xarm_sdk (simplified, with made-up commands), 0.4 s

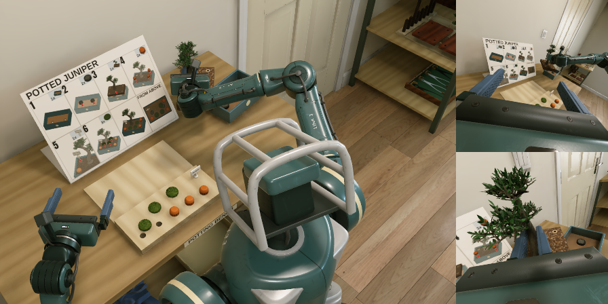R 648 -289 1042, 76 -63 -17, -64 -77 -2, 19. L 405 229 1107, 66 -75 -7, -75 -66 4, 110. Base. Camera -284 447 1957, 48 -47 -74, -70 -72 0
right.set_servo_cartesian([647.8, -289.5, 1042.2, -175.0, -80.0, -44.7])
right.set_gripper_position(144)
left.set_servo_cartesian([404.8, 229.1, 1106.5, 151.8, -85.4, -20.3])
left.set_gripper_position(850)
base.move(0.0, 0.0, 0.0)

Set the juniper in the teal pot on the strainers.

right.set_servo_cartesian([662.1, -330.7, 1035.5, -174.3, -80.5, -60.4])
right.set_gripper_position(102)
left.set_servo_cartesian([404.6, 229.6, 1106.6, 151.5, -85.4, -20.1])
base.move(-0.2, -0.1, 0.0)
